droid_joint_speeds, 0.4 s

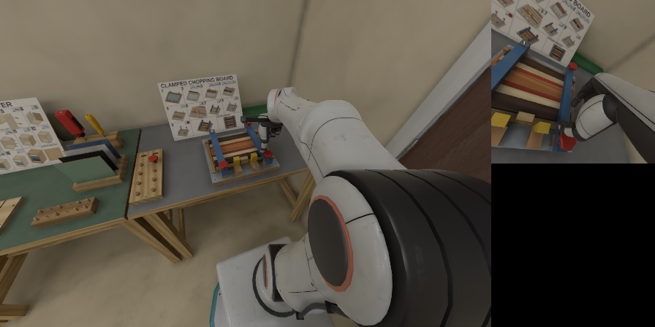R joints 19 -13 122 -9 39 -13, 532 -136 112, -1 -1 -100, 96 -29 0, 28, tips 32 32 177, 22 101 178, 9 62 105, -14 57 93, -30 56 84. Torso joints 369. Base. Head -19 47. Camera 16 131 595, 65 -22 -73, -33 -94 0

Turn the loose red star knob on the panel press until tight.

[0.26, -0.12, 0.11, 0.43, 0.06, -0.70, 0.83, -0.017, 0.001, 0.000, 0.000, 0.000, 0.000, 0.000, 0.000, 0.000, 0.000, 0.000, 0.000, 0.000, 0.000, 0.000, 0.000, 0.001, 0.000, -0.001, 0.00, 0.00]
